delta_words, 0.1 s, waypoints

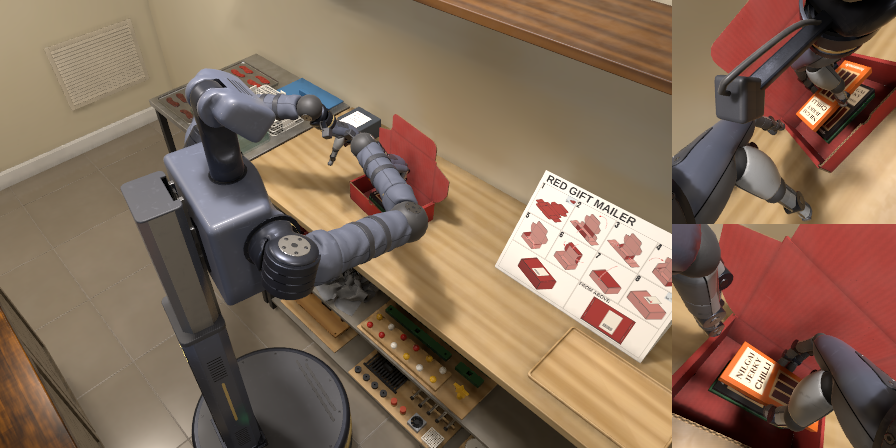R 115 1072 1257, 0 100 0, 84 0 53, 52, tips 15 12 124, 23 79 125, 6 79 125, -10 42 56, -22 42 51. L -8 1022 1327, 0 100 0, -95 0 -30, 96, tips 15 12 123, 23 -104 125, 6 -107 125, -10 -40 66, -22 -39 60. Base. Camera 1975, -3 70 71, 100 5 0

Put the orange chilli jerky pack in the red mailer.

R left 1 down 52 close 14t501516498i500492499m499492499r500501500l501498501 L away 1 tipaway 0t500500501i500499499m500500501r500500500l500500500 B500500500
